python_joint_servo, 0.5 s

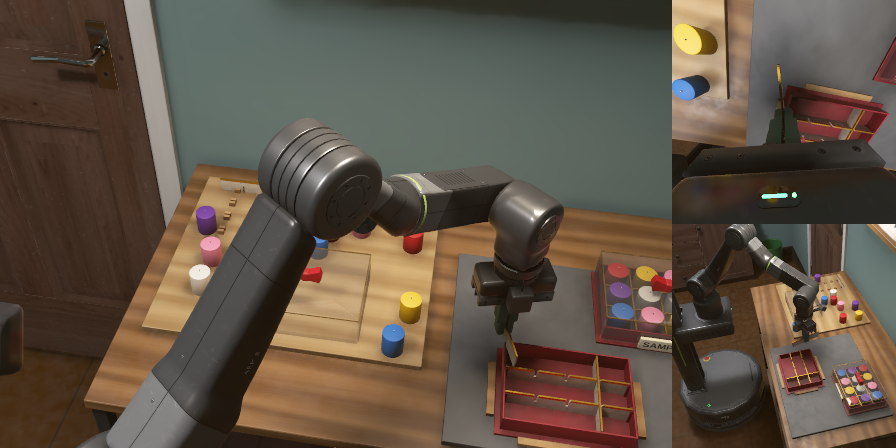R joints 39 50 64 0 66 -56, 488 -436 103, 0 0 -100, 28 -96 0, 2. Torso joints 403. Base. Camera -354 -319 1066, 72 12 -68, 18 -98 1
arm.servo_j([0.687, 0.872, 1.114, -0.002, 1.157, -0.971])
arm.gripper.move(0.002)
torso.move(0.403)
base.move(0.000, 0.000, 0.000)

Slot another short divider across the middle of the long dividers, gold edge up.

arm.servo_j([0.854, 0.971, 0.953, -0.001, 1.217, -0.883])
arm.gripper.move(0.000)
